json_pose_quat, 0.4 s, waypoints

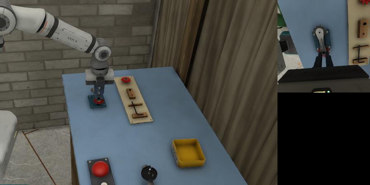R 519 175 67, 0 1 -100, 99 12 0, 11. Camera 529 -864 910, 12 78 -61, 99 -6 11
{"arm": {"position": [0.519, 0.175, 0.067], "rotation": [0.002, -0.663, -0.748, -0.002], "gripper": 0.011}}

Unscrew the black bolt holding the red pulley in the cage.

{"arm": {"position": [0.518, 0.176, 0.062], "rotation": [0.003, -0.875, -0.485, -0.002]}}
